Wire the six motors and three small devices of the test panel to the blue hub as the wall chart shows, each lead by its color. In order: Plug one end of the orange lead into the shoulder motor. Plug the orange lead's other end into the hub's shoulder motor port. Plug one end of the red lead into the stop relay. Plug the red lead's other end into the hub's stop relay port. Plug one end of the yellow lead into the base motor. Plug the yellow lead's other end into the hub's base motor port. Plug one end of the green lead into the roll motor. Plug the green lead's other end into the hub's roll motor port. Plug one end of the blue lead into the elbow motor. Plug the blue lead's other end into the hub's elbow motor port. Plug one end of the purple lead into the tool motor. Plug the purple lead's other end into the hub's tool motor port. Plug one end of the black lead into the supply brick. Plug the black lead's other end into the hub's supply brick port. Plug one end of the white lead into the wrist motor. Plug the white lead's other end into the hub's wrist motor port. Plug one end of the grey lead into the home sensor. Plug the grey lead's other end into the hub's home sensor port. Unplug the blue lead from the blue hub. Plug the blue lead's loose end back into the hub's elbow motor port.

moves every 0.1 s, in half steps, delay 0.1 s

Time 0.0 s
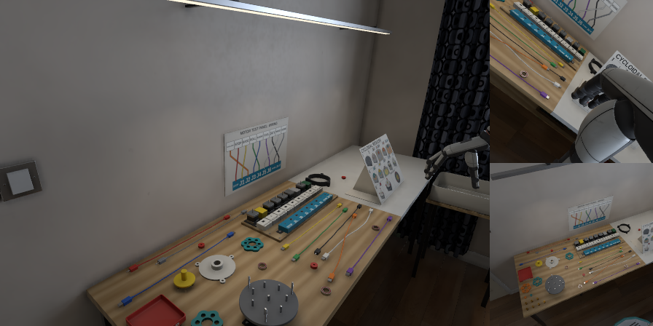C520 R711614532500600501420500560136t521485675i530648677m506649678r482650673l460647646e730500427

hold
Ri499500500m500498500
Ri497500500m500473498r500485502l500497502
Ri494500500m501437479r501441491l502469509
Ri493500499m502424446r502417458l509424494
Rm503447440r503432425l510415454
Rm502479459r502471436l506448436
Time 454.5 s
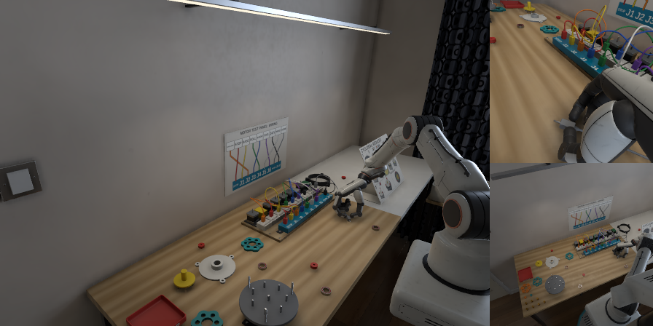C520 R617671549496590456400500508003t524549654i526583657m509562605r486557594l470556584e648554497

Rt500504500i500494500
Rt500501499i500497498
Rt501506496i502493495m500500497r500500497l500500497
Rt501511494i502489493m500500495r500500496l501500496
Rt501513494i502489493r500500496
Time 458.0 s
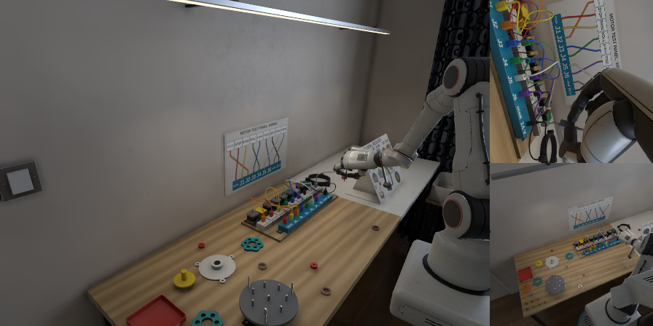C520 R616624572500569573406475524000t524551654i527579657m510564589r486561579l469559572e645507453

R492462523532510478500
R492462526532510478500
R478482515527510481500
R452518495518506490500
R429550476510504496500
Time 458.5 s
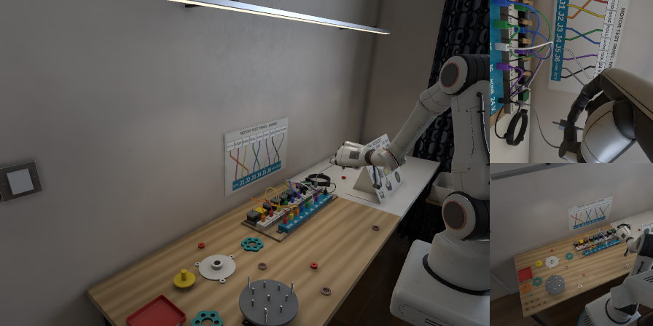C520 R614615578519546587405485529000t524551654i527579657m510564589r486561579l469559572e640506450

R419568466
R416578463
R419584469503498497500
R445576502
R487558557t504513494
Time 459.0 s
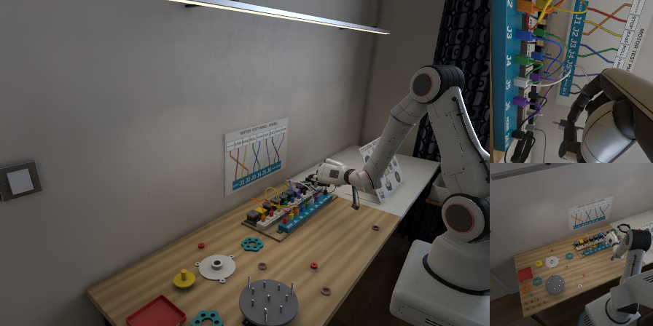C520 R593633571522542588406486530000t525551654i527579657m510564589r486561579l469559572e627514462

R515550579500498500500
R522548563500498500500
R516546538
R509536520
R506520508t500514494i501486493
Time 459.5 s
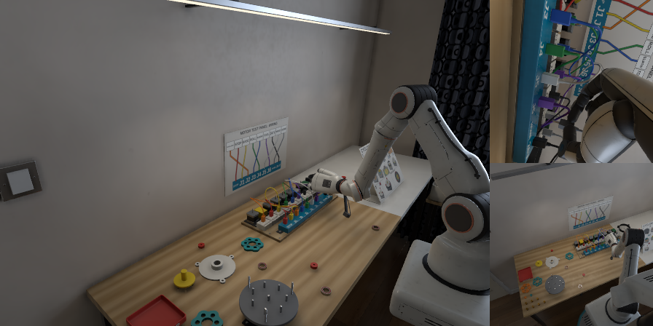C520 R593647585522540589405487530000t526551654i527579657m510564589r486561579l469559572e625529478

R504508501
hold
R501498499
hold
hold
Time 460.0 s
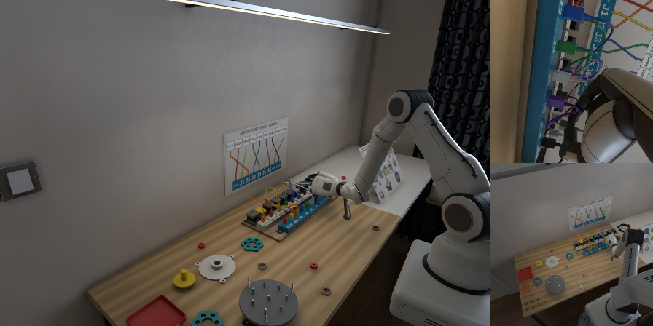C520 R594651587522541589405487529000t524551655i526579658m510564589r486561579l469559572e625531481

R501502499499500496500
R500506497497500492500
R500510497497500492500
R500512497496500493500
R501512499499500496500
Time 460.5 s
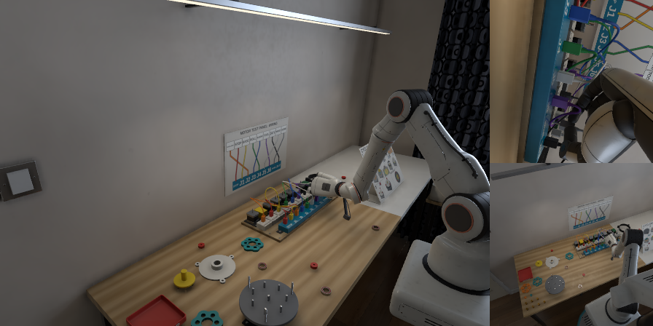C520 R594653587524541588405492530000t524551655i526579658m510564589r486561579l469559572e624531480

R501510499
R501508496
R501506496
R503506497
R503506497
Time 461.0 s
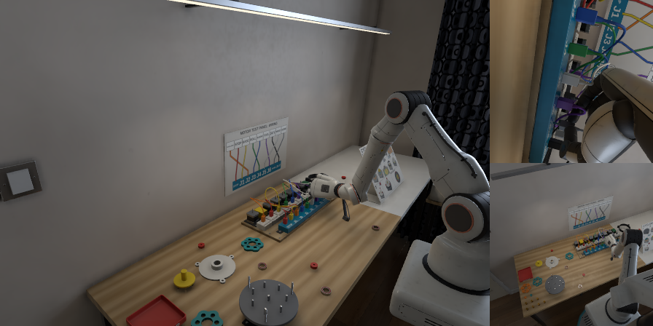C520 R594655587525542587405493530000t524551655i526579658m510564589r486561579l469559572e623532481

hold
hold
hold
R503504497
R503506497
hold
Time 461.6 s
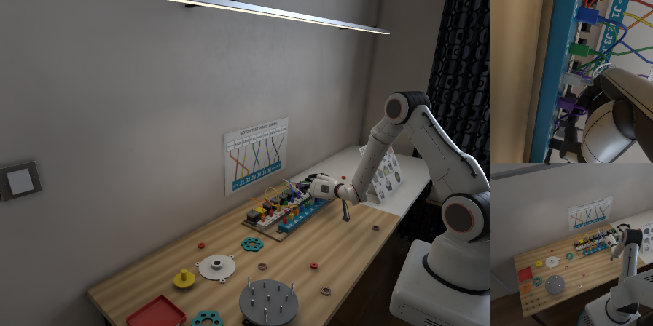C520 R594656587525542587405493530000t523551655i526579658m510564589r486561579l469559572e623533482

R504506496
hold
R504508496
hold
R504508496
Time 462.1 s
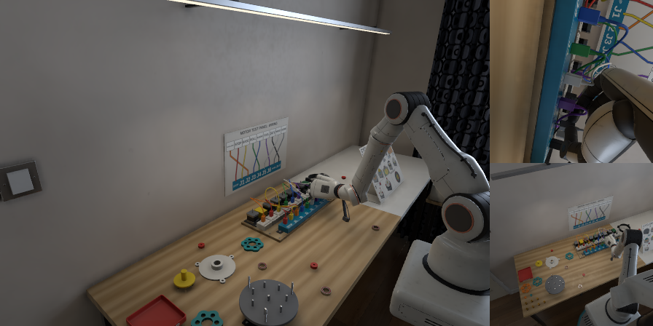C520 R594656587524542587405493530000t523551655i526579658m510564589r486561579l469559572e623533482

R504508496
hold
hold
R504510496
hold
hold
R504510496
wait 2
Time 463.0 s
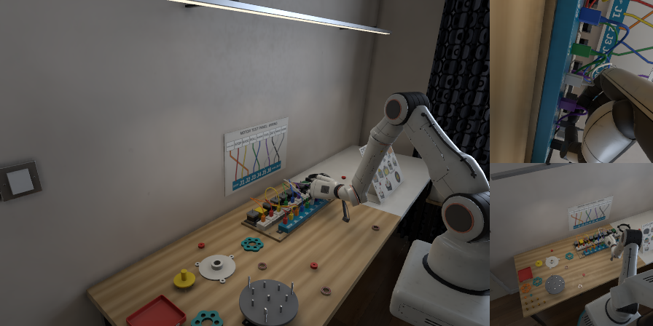C520 R594656587524542587405493530000t523551655i526579658m510564589r486561579l469559572e623533482

hold
R504502496i503485492r500501500l500500501
R504496496t503510496i502490494m500499503r500499502l501499502
R503494497t502503498i501499497m499497510r500497509l501498504
R503494497t501498500i500505499m499496511r500498508l501497510
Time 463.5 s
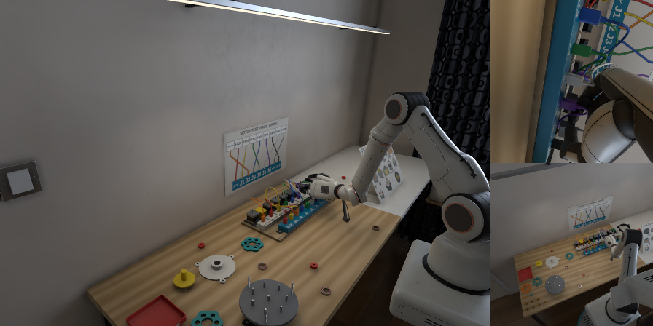C520 R594657587525543587405493530000t523551655i526579658m510564589r486561579l468559572e623533482

R501488499499498499500t500497500i499506499m499500512r500498511l501498506
R503480503494498497500i499506500m500501509
R504476507490496499500m500501506r500499504l500500502
R504478507487496499500m500501503r500500502
R504486504490498499500i500499500m500501500r500500501l500500502
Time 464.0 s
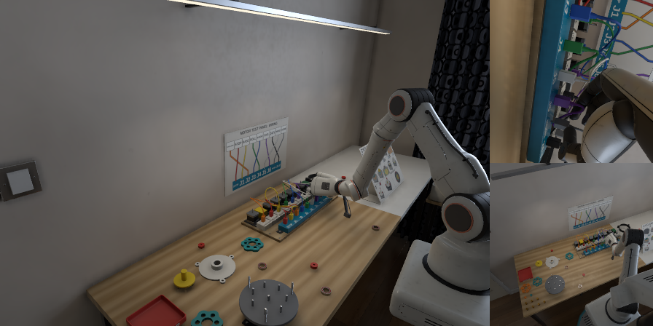C520 R595653588524546586404495529005t524548655i525587657m509561606r486557593l469556581e625530479

Ri500498500l501500502
R501496499m500500499
Rl501500502
hold
hold
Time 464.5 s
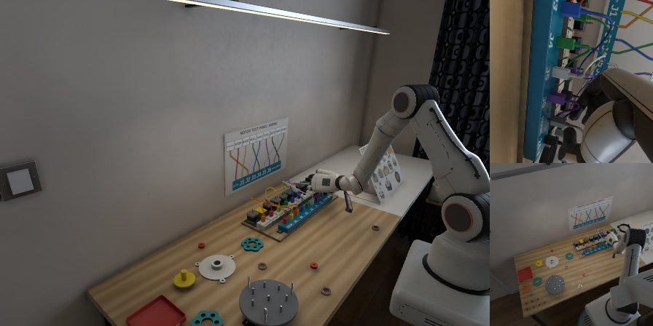C520 R595652588523550584404497528005t524548655i525586657m509562605r486557594l470556585e626527478

R501498501t500505500i500495500
R501500504
R501500504i500495500
Rt501503500i501495500
R501500499t500503500i501495500
R503504497t500503500i501494500
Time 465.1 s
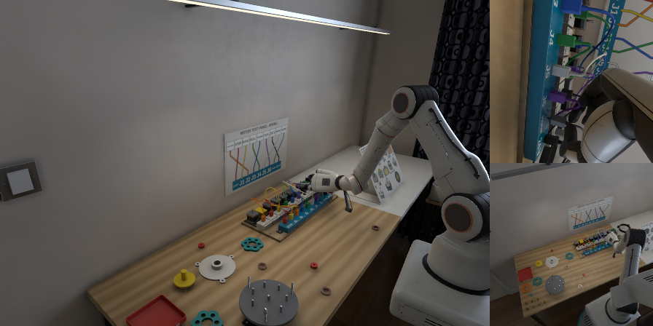C520 R595652589523550584404497528000t524553655i526580657m509561605r486557594l470556585e626528478

R503508494t500504500
R503512494t501503498i501496498r500500499
R503514494t501504498i501494497m500500498r500500497l500500498
R503518494t501504498m500500497l500500497
R503522491m500500496r500501497
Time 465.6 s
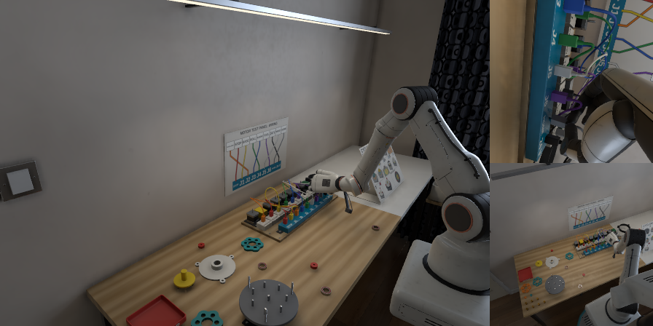C520 R595653589523549584404497528000t524555655i527577657m509562605r486557593l470556584e626529479

R503524491l501500498
R504526493t501504498r500501498
R504524496
R504524496
hold
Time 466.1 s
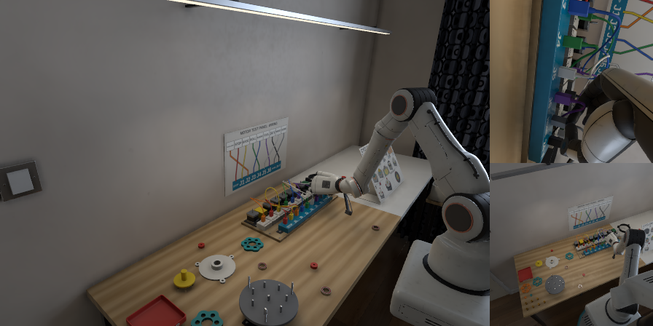C520 R595654589523548584404496528000t524555654i526576657m509562601r486558589l470556581e626530480

R504524493
hold
hold
R506514494t501502499i501497499
R506506494t500494501i499506500m500500502r500500502l500500501
R504502493t500486501i498515499m500500503r500500503l500500503
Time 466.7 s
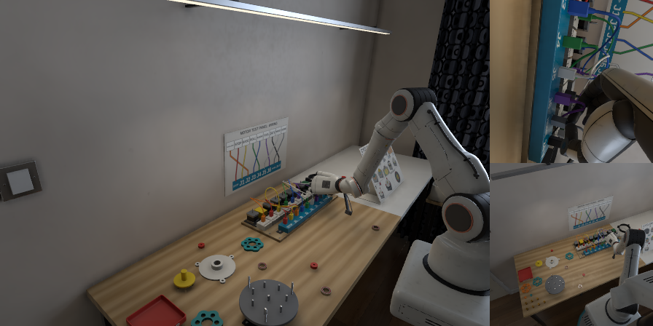C520 R595654589523549584404496528000t524555654i526576657m509562601r486558589l470556581e626530480

R501498487t500482503i498517500m500500503
R495482482i498514500m500500503r500500503
R491462472t500495500i499506500l500499501
R488442455500498500500
R488430438500492500500t500500498
